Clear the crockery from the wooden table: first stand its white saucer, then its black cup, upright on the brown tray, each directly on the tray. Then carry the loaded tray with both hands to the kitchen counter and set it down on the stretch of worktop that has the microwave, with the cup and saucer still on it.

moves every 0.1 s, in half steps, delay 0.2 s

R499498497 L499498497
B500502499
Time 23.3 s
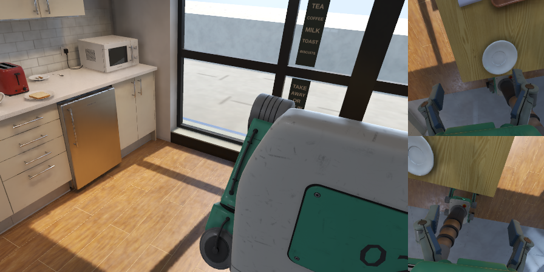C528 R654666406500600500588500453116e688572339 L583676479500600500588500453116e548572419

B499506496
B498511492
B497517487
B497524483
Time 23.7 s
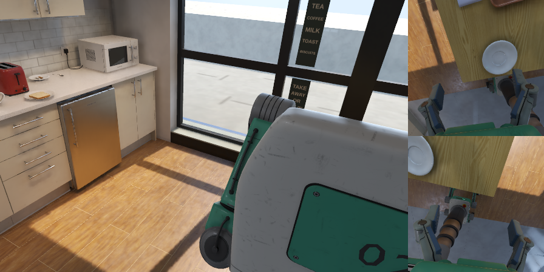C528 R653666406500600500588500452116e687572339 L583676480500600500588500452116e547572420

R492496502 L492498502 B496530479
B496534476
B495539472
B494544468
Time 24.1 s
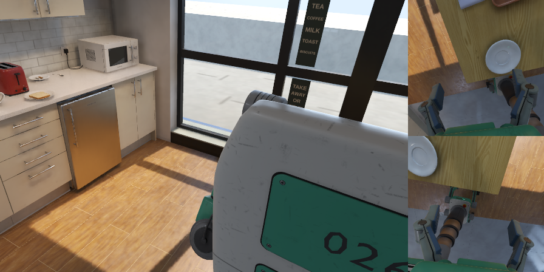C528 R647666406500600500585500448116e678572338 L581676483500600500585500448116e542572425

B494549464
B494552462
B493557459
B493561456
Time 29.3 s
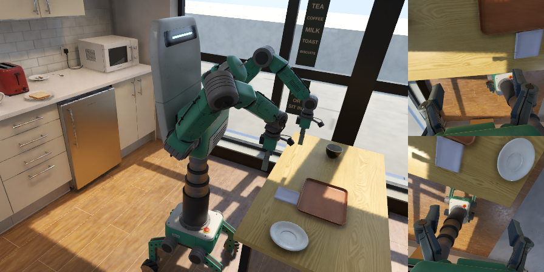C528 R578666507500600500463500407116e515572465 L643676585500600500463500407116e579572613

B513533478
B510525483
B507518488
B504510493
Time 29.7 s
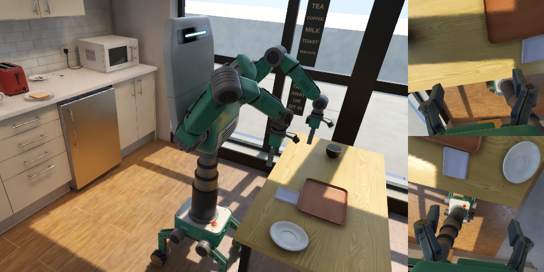C528 R586666514500600500456500410116e519572477 L657676587500600500456500410116e595572619

hold
hold
hold
hold
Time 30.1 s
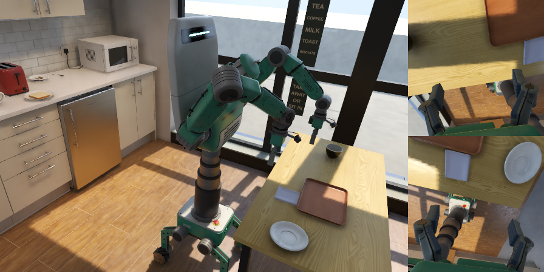C528 R588666516500600500453500412116e520572480 L661676587500600500453500412116e600572621

hold
hold
hold
hold
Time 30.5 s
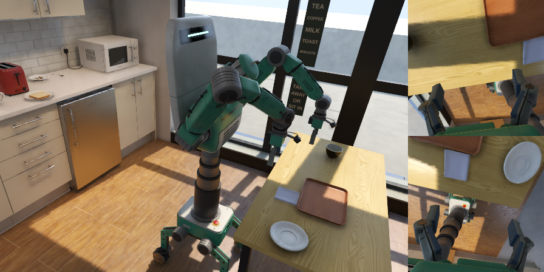C528 R587666515500600500453500411116e521572481 L660676586500600500453500412116e600572621

hold
R494510485502504496492 L507500508500502500500
R488522468507508492478 L518504517498504499500
R483534452510512485500 L528510524498506499500
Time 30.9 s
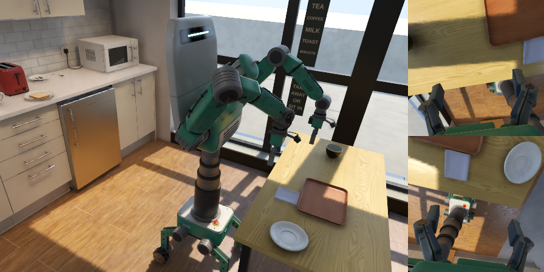C528 R588666516500600500453500412116e521572481 L661676587500600500453500412116e600572622

R480540441513516480465 L534512530499508497500
R477538437517518477500e444528435 L542512536497512496500
R476536439517520477488e440532435 L548512542496516495500
R476534444517520477500 L552514547496518495500
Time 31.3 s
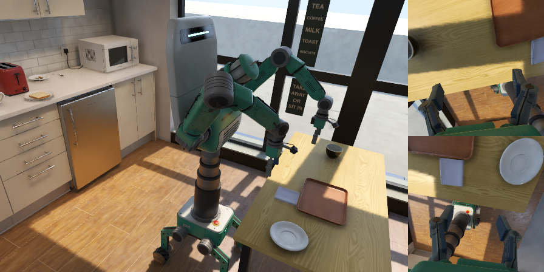C528 R584675505512599508446513417081e514574473 L667679592501600499449499414116e605574625

R479530447518520476488 L554512547496520495500
R479528450516520475500 L553512549496522495500
R479528450515522476489 L555512550494522494500
R480526453517522477500 L555514550494522494500
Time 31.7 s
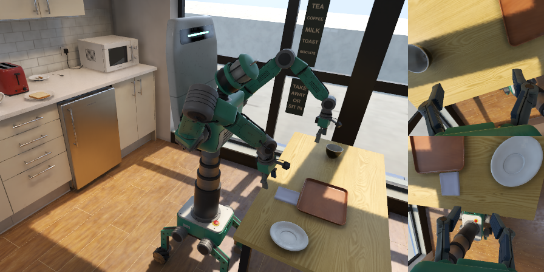C528 R580682492531593519438535429058e499581460 L679682602503600495437498423116e614578634

R482526454517520477489 L555516550494524494500
R482526454517520477500 L554514547495524493500
R483526452517522477489 L556514548495524493500
R481528451517522477500 L554514547496522495500
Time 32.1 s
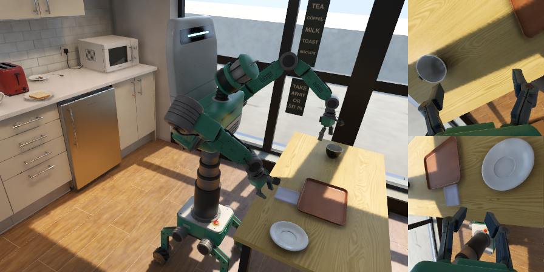C528 R576689481550583524436554445037e487589452 L691686613505599490424498435116e622584646

R482528454514520478500 L551514544496520495500
R488516471508512486500e461552476 L530508528497512496500
R496504491503504495500 L509500512499504497500
Re486528488
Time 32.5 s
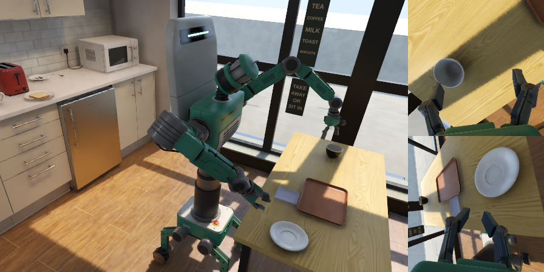C528 R573695471566571525440570462027e475600446 L702689622507599486415498448116e629592656

Re480534487
Re473550483
R497496501e465566481
Re462576482
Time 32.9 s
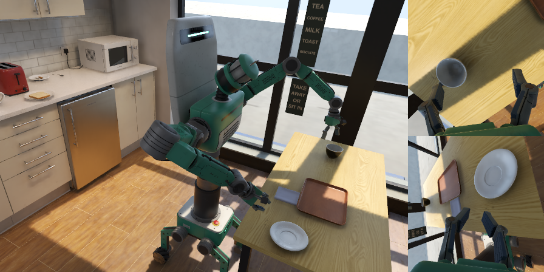C528 R573695471567570525440571463027e469608443 L703689622507599486414499448116e630593657

Re466582484
Re468586487
Re475588491
Re476586494
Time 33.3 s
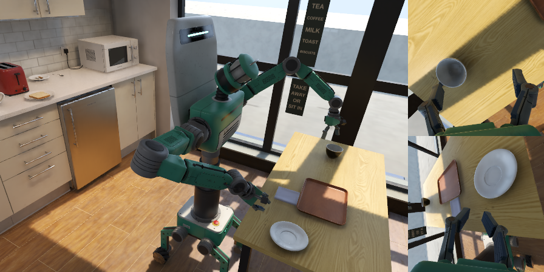C528 R573695471567570525440571463027e461623439 L703689622507599486414499448116e630593657

Re483582498
Re489564499
Re493534501
Re496512500
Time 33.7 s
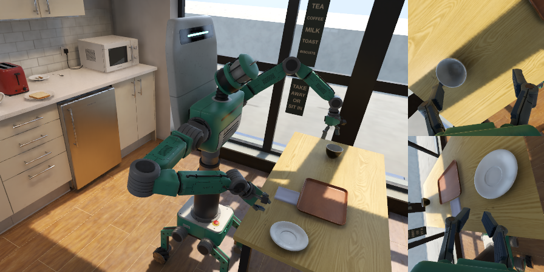C528 R573695471567570525440571463027e455642438 L703689622508599486414499448116e630593657

Re498502499
hold
Re500494500
hold
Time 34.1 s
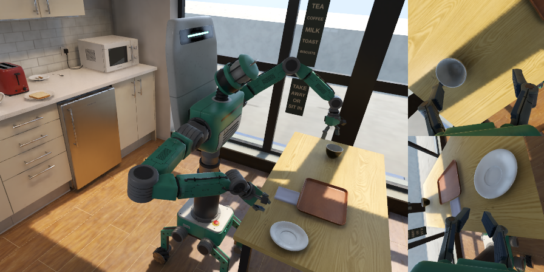C528 R573695471567570525440571463027e454648438 L703689622507599486414499448116e630593657

R497496501500500500492
R492508486504506493500e474556513 L515504515498506499500
R485524465511514483500e449570527 L538514534496514498500
R479542443517522477500e435564540 L551520544495518497500
R482550433520524472500e438556543 L553524545496516495500
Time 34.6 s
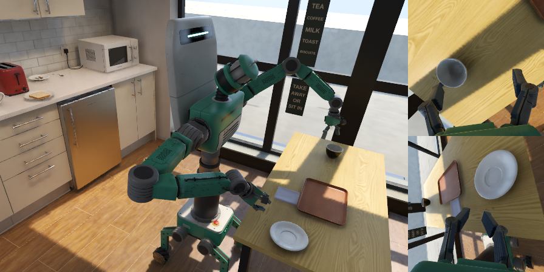C528 R573695471568569525440571463027e453652439 L703689622508599486414499449116e630594657

R484560437518522476500 L547526539497512496500
R496564448516518479500 L540526531497510496500
R506562464512514486500 L530528521
R512550482504508493500e524504486 L517528511
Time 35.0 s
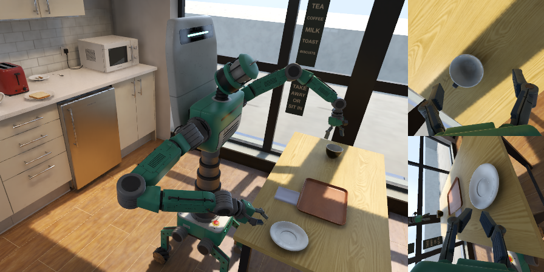C528 R570706458583552522451585483019e441665447 L715695632507598482408500460116e637605663

R510530494e524500486 L507516504
R503512499e514498492 L502506501
Re506492494
hold
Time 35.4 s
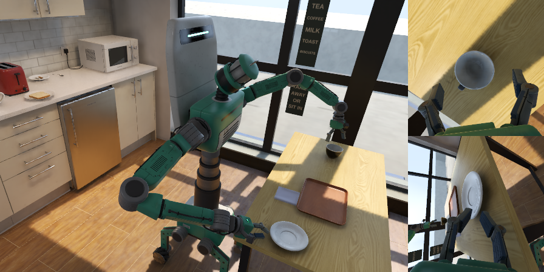C528 R572717453587545519456589490019e444667446 L719701635508598481407500462116e640612664

hold
hold
R496494503
R495492504 L496494503
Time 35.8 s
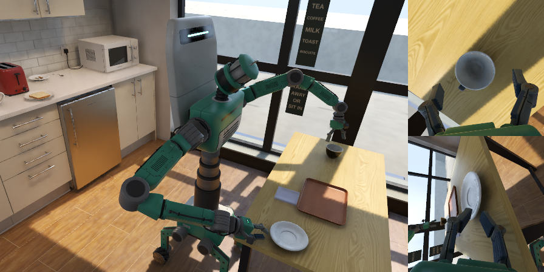C528 R572718452587545518456589490019e444667446 L720701635508598481407500462116e640612663

hold
hold
hold
Re504496497
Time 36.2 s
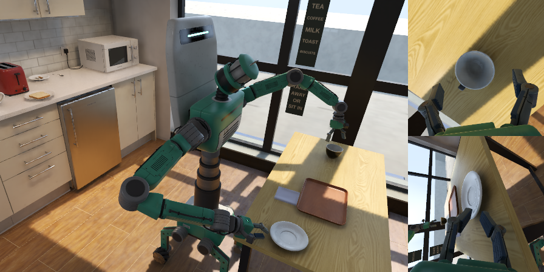C528 R572718453587545518456589490019e444666446 L719701635508598481407500462116e640612664

Re513478489 L498496504
Re514462483
Re516464484
Re515466485
Re513474489
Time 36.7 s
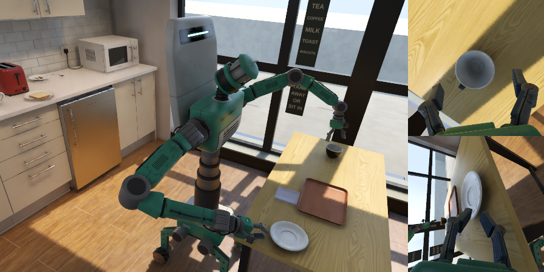C528 R572718453587546518456589490019e445662444 L719701635508598481407500462116e640612664

Re512478491
Re511482492
Re508486493
Re507490495
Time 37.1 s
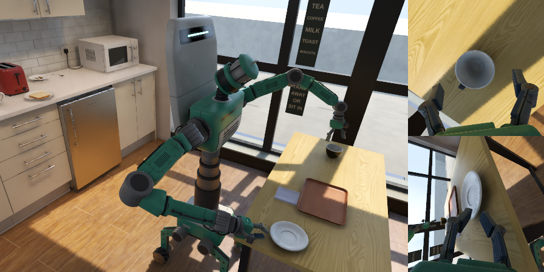C528 R572718453587545518456589490019e447657442 L719701635508598481407500462116e640612664

Re508488493
hold
Re507490492
hold
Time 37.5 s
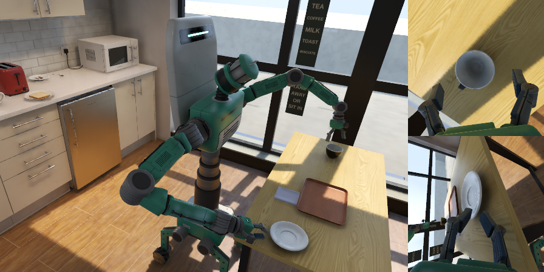C528 R572718453587545518456589490019e449655441 L719701635508598481407500462116e640612664

hold
Re505494496
hold
Re505492496
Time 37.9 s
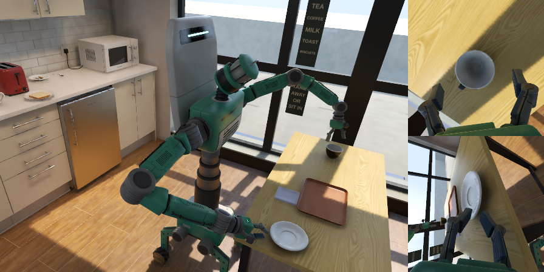C528 R572718453587546519455589490019e449654441 L719701635508598481407500462116e640612664

hold
hold
Re505498496
hold
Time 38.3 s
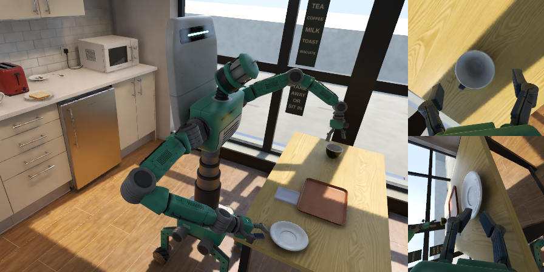C528 R572718453587545518456589490019e450653440 L719701635508598481407500462116e640611664

Re505498496
Re505496496
Re505496496
Re505498496
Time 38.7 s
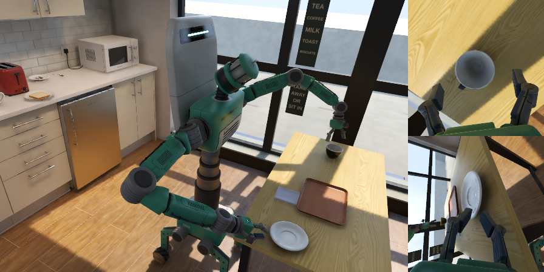C528 R572718453587545518456589490019e450652440 L719701635508598481407500462116e640611664

Re504498497
Re504498497
Re504498497
R501498503 L500502500
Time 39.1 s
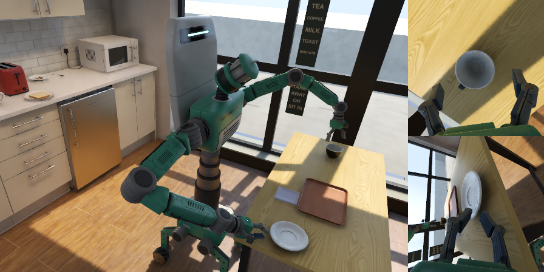C528 R572718453587546518456589490019e450652440 L719701635508598481407500462116e640611664

R513506505 L501516498
R527514505 L503532499
R536524508 L504546500e517538489
R541524509501500498500 L506548497e521532486
